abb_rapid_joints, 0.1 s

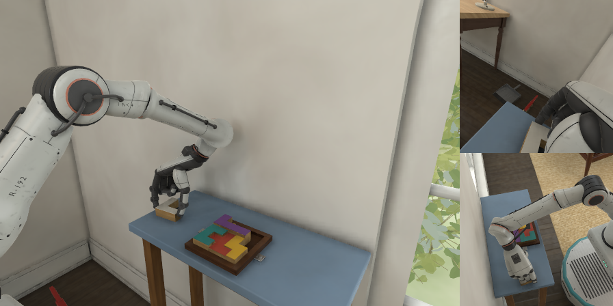R joints 9 35 82 4 103 -136, 596 46 36, -25 2 -97, 2 100 1, 52, tips 22 15 177, 21 116 178, 9 62 103, -14 57 92, -30 56 83. Torso joints 372. Camera -11 -526 485, 83 47 -32, 49 -87 -1
MoveAbsJ [9.3,34.7,81.6,3.6,103.0,-135.8], vmax, fine, tool0;
g_MoveTo 52.5;
Set_thumb [21.5,15.5,176.6];
Set_index [21.4,116.4,178.2];
Set_middle [8.9,62.0,103.2];
Set_ring [-14.0,57.2,91.8];
Set_little [-30.1,55.8,83.1];
Set_torso [372.1];

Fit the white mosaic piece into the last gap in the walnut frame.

MoveAbsJ [9.3,34.4,81.4,3.4,103.5,-135.8], vmax, fine, tool0;
g_MoveTo 36.6;
Set_thumb [21.6,24.1,176.6];
Set_index [22.1,108.7,178.1];
Set_middle [8.9,62.0,98.3];
Set_ring [-14.0,57.2,87.9];
Set_little [-29.3,56.9,79.6];
